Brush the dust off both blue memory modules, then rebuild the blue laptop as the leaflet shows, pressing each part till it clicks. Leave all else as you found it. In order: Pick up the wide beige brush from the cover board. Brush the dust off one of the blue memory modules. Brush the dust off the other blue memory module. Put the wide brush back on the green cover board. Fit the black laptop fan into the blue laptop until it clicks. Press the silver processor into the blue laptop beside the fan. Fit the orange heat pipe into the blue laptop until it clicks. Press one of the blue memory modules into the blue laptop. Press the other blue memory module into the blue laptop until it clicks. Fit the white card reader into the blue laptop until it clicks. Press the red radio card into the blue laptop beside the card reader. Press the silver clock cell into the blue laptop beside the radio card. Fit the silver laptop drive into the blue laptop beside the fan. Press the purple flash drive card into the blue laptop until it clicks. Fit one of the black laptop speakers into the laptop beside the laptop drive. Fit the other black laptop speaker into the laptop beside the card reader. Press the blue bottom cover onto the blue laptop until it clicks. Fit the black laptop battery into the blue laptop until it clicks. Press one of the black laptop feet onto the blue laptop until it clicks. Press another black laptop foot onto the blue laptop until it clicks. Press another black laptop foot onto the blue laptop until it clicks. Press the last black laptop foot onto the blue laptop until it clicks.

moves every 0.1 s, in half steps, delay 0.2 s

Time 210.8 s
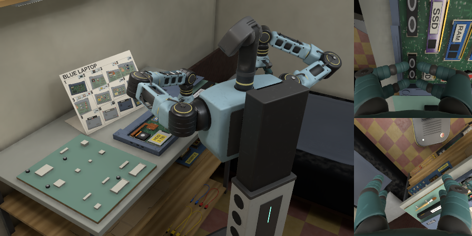C532 R593672606500600500405500470112t519434631i519566631m481566631r481434631e662646592 L512718605500600500414500551012t519515609i519486608m481486609r481514609e465646547

Li500499501
L499496498
hold
hold
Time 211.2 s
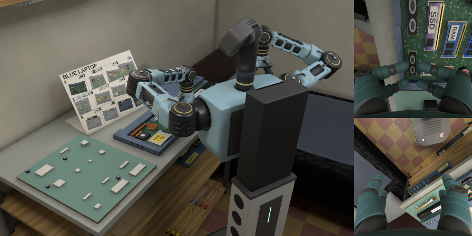C532 R593672606500600500405500470112t519434631i519566631m481566631r481434631e662646592 L512716605500600500414500551013t519515609i519485609m481485609r481515609e465645547

B501498502
B503492506
B507483512
B511474519
B515465526
